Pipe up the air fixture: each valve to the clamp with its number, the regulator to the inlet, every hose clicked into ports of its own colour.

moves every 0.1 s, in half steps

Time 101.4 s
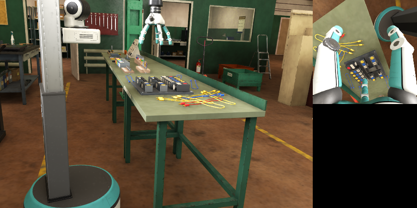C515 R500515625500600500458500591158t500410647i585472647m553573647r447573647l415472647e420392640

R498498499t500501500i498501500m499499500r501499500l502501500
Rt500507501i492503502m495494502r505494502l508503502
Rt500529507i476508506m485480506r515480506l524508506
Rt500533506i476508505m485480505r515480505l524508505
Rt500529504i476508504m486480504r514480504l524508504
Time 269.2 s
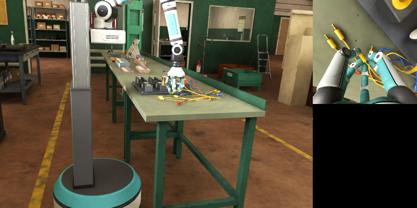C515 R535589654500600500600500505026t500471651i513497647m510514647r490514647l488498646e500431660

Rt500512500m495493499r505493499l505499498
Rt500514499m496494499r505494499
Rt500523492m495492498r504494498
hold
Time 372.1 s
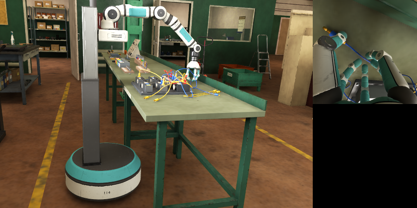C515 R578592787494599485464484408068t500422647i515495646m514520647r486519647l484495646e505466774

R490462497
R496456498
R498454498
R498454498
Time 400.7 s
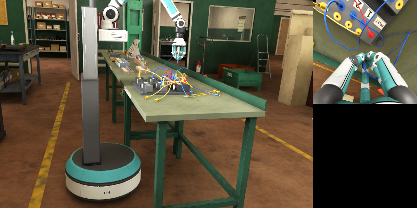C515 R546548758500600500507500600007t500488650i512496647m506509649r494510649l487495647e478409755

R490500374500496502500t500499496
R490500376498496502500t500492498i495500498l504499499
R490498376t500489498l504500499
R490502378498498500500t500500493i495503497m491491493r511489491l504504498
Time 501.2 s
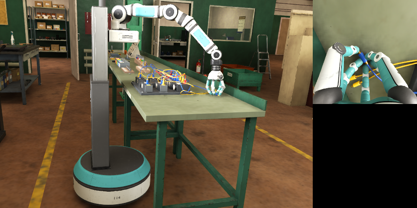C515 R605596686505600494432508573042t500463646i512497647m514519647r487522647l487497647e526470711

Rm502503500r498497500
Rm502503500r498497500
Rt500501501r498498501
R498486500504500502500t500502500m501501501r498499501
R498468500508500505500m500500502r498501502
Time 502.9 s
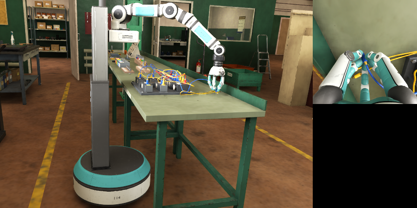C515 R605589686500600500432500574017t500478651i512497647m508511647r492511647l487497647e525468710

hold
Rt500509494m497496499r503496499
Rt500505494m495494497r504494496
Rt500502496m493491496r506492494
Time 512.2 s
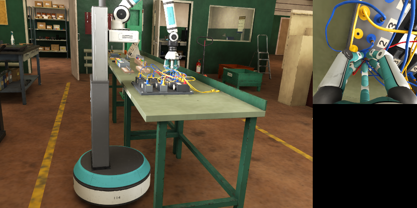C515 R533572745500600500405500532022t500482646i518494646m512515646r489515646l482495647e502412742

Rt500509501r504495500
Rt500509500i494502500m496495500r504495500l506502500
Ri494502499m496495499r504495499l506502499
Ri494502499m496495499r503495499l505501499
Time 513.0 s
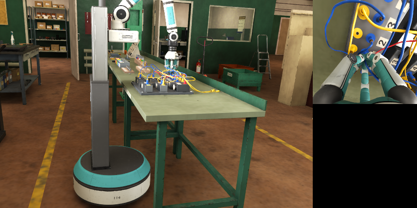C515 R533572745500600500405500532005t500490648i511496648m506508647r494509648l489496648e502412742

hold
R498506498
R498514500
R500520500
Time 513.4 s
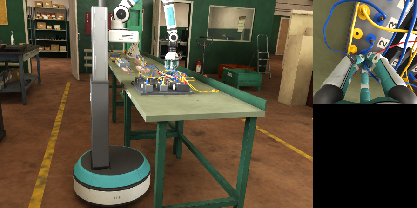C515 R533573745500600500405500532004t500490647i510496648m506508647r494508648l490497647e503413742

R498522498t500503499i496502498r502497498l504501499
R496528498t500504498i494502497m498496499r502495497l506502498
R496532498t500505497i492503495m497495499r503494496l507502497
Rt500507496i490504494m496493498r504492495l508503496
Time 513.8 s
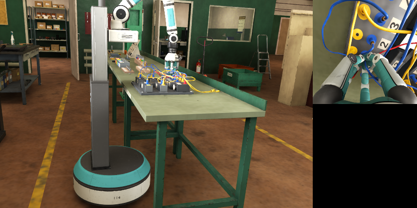C515 R533575745501600500405501532003t500491647i510497648m506508648r495508647l491497647e505415742

Rt500508496r504491495
R498516500t500509495m498496498r504490495l507502496
R498510500
R498510500
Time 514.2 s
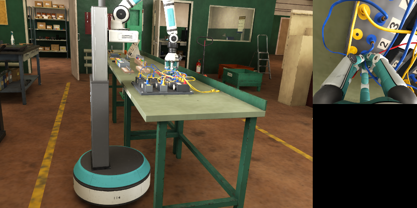C515 R533575745500600500405500532003t500491647i510497647m506508648r495508647l491497647e505415742

Rt500502499r501498499
Rt500503499
Rt500504498r502496498
Rt500506497i490504494r503495497
Rt500496499i505498501m504505501r496505501l495498501
Rt500491500i506498501l494498501
Rt500491500i506498501m504505501l494498501
Rt500490499i506498500m504506500r496505500l494498500
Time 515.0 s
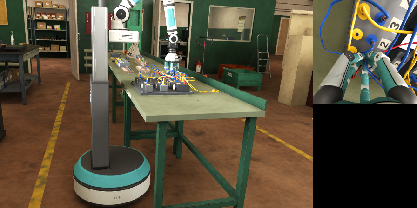C515 R533576745500600500405500532012t500485647i513495648m508511648r492511648l487496648e505415742

R498500498t500490499i503499500m503506500r496505500l497499500
Rt500490498i500500499m503506500r496505500l499500499
Rt500486501m504506500r496505500
Rt500487501r497504499
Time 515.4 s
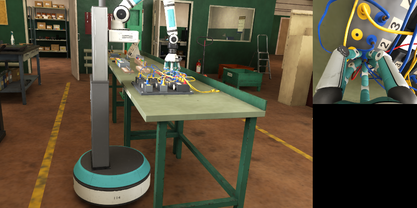C515 R533576745500600500405500532029t500472645i516495648m512516647r488516647l484495647e506415742

Rm503504499
Rt500496501r498502500
hold
hold
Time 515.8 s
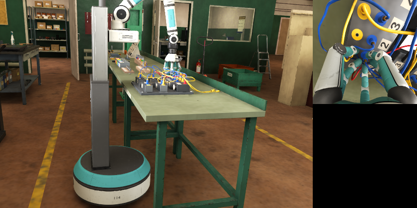C515 R533576745500600500405500532038t500464647i516495647m513517646r487519646l485495647e506415742

R496472500t500499500m501503501
R498444498500504500500
R503424494500514500500
R509418491500528500500
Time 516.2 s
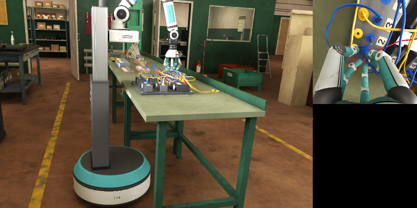C515 R534566744500600500407500537040t500463647i516495647m514518646r486519647l485495647e498408741

R521434488500546500500
R530458485500560500500
R534474484500566500500
R532484483500566500500
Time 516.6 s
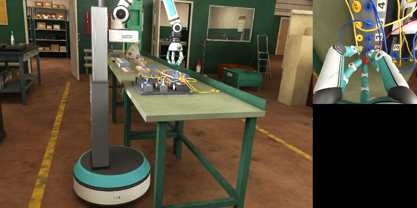C515 R539556742501600500425501566041t500463647i516495647m514520647r486519647l485495647e492403739

R530490483498566500500
R528496483498566500500
R528498485498566498500
R528500485498566498500
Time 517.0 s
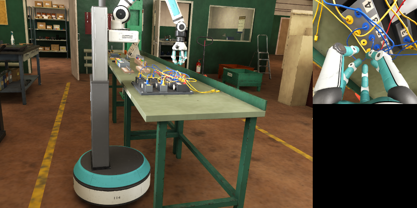C515 R547555738501600498473502596041t500463647i516495647m514520647r486519647l485495647e494404738

R528502485500566500500
R528502487500566500500
R526502487498566500500
R524502487498566500500
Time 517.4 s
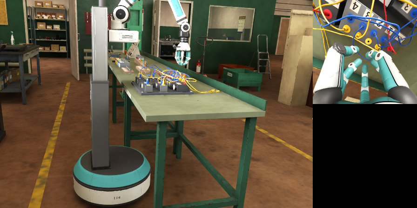C515 R553555736499600498522503597041t500463647i516495647m514520647r486519647l485495647e497407737

R524502487500566500500
R524500487500568500500
R524502487500568500500
R522502486500566500500
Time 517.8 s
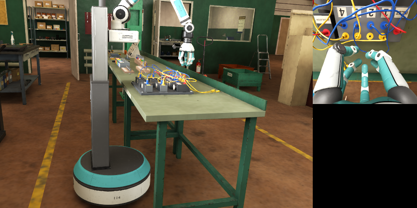C515 R558556733498600498567503574041t500463647i516495647m514520647r486519647l485495647e501410735

R524500487498566500500
R523500489498566500500
R521502488500566500500
R522502486500566500500
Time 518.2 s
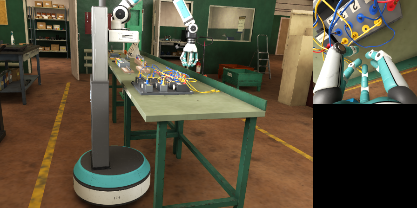C515 R563556731497600498592504538041t500463647i516495647m514520647r486519647l485495647e504413734

R522502486500566502500
R524500487500566500500
R521502488500566500500
R521500488500566500500
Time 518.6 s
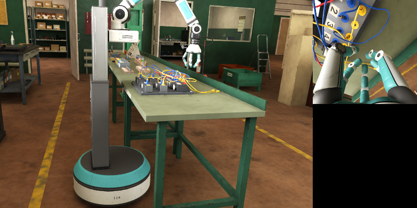C515 R569557728495600500598505482041t500463647i516495647m514520647r486519647l485495647e506416732

R524500487502566500500
R522502486502566500500
R524502487500566500500
R523502489500566500500
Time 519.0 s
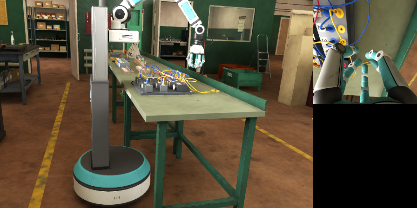C515 R575558725496600503578505437041t500463647i516495647m514520647r486519647l485495647e509419730

R524502487500566500500
R524500487502566500500
R524500487502566500500
R524500487500566500500
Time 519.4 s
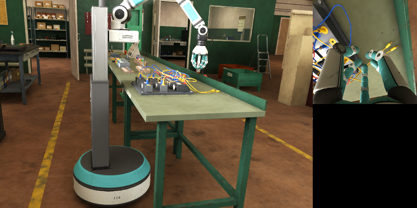C515 R580558723497600506537506407041t500463647i516495647m514520647r486519647l485495647e511423727

R526502487500566500500
R526502485500566500500
R528502485502568498500
R530504485502568498500
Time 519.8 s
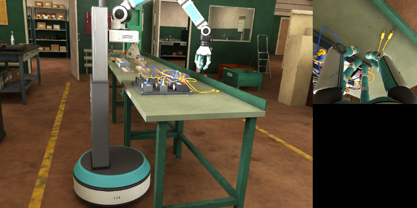C515 R587559720501600507487507401041t500463647i516495647m514520647r486519647l485495647e513426726

R530508483500566500500
R532510483500566500500
R532518483500566498500
R534526484500562498500
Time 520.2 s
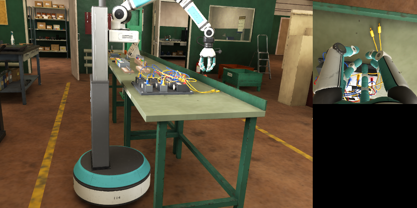C515 R593561717503600507446507416041t500463647i516495647m514520647r486519647l485495647e517431724

R534550482500546498500
R532570483500526498500
R519566490500512498500
R507546495
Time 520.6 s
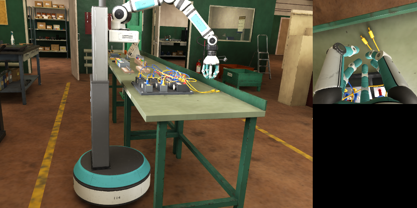C515 R601575713505600506424508436041t500463647i516495647m514520647r486519647l485495647e522444722

R500522498
hold
hold
hold
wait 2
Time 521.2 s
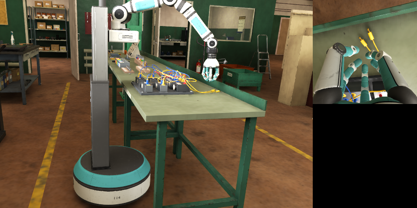C515 R601578713506600505424508436041t500463647i516495647m514520647r486519647l485495647e523447722

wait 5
R498498502
hold
hold
hold
R504518500500498500500
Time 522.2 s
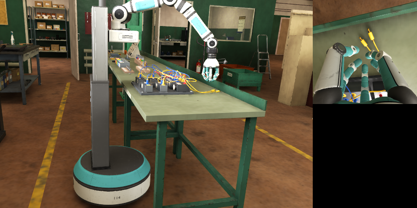C515 R601578713506600505424508436041t500463647i516495647m514520647r486519647l485495647e523447722

R510542501500496500500
R514562502
R514566500500496500500
R508552501
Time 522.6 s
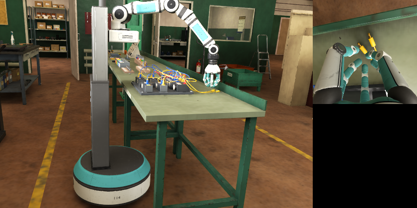C515 R605590713505600506425508434041t500463647i516495647m514520647r486519647l485495647e527459722

R502530500
R500518500
R498516500
R498510500
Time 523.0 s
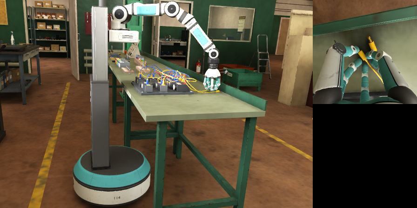C515 R605596713506600506426508433041t500463647i516495647m514520647r486519647l485495647e527465722

Rt500501500
Rt500502499r500501500
Rt500503499r499502500
Ri497501500m501501501l503501500
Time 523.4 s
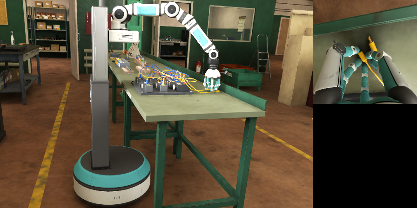C515 R605596713506600506426508433040t500464646i516495647m514519646r486519646l485495647e527465722

Ri495502499r499503501l504501499
Ri495502498m502502501l505501498
Rt500499500i494502497m503502501l506502497
Rt500498501i493502496m503503501r500501501
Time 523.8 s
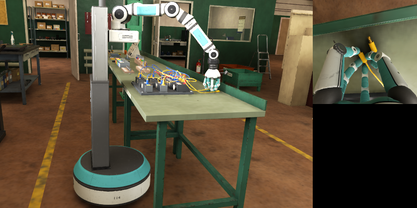C515 R605596713506600505426508434040t500466646i513496647m514520646r486520646l487496647e527465722

Rm504503502r500500501
Rr501499501l505500498
hold
hold
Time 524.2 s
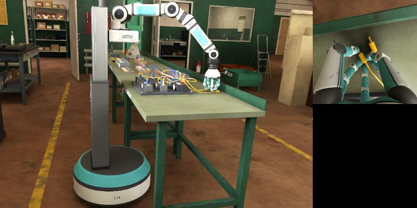C515 R605596713506600505426508434041t500464647i512497646m515520647r486520647l487497646e527465722

hold
R498484500496500504500m498500500r498501499
R498466500493500507500m497499500r497501499
R500458502493500507500m497499499r498501499
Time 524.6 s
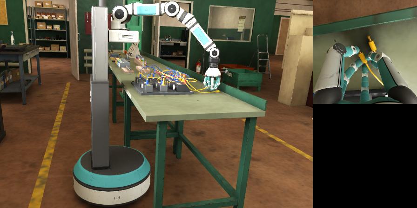C515 R605593713503600503426504433041t500464647i512497646m515521647r486520646l487497647e527463723

R498466502495500506500m499499499
R498478502498500504500r501500501
Rm501500500
hold
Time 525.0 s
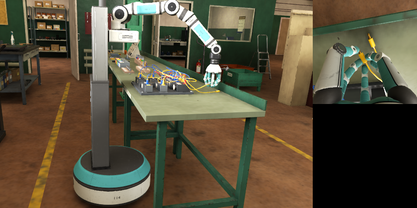C515 R605589713500600500425500433041t500464647i512497646m513520646r485520647l487497647e527461724

hold
Rt500512503m495493500r505493500
Rt500511504
Rt500511503m495493500r505493500
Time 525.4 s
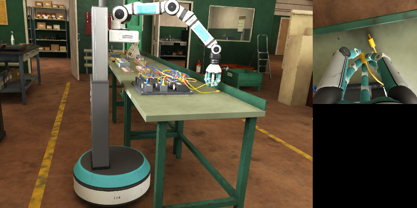C515 R605589713500600500425500433027t500472650i512498646m510515647r489515647l487497647e527461724

Rt500512501m495493500r505493500
Rt500512500i494499497m495493499r505493499
Rt500514499m496494499r505493499
Rt500522494r505493499
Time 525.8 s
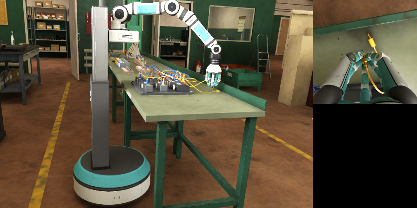C515 R605589713500600500425500433012t500482652i512497646m507510648r493510648l487496647e527461724

hold
Rt500505494m496493497r505493496
Rt500494498m495490496r507491493
Rt500490499
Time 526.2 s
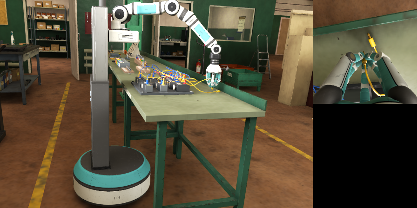C515 R605589713500600500425500433009t500483649i512495646m506508648r493508648l487495647e527461724

Rt500497496i495502497m494489495r507491493
Rt500506494i495504497m492490494r508491492l505504497
Rt500510497i495505497m491491493r509491492
R498482500t500511500m490493492r509491492
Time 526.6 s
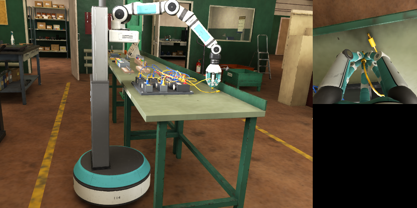C515 R605589713500600500425500433007t500483647i512494646m506505648r495507647l487494647e527461724

R498458500t500513500m491497494r510491492
R498424500t500514498m491500495l505503497
R496396500t500520493m490500494r511489491l506501497
R483382494500492500500t500524488m491499495r511487490
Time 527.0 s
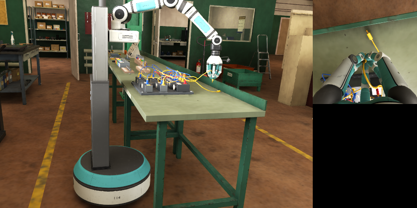C515 R605571713500600500426500433007t500488651i512497646m507509647r495510648l487497647e524449724

R463384488500476500500t500525483i494501497m495498498r511485490
R438402477500462500500
R411428468500454502500t500500496m497495498r500494498
R392460460500448502500t500498495m493490495r499487495
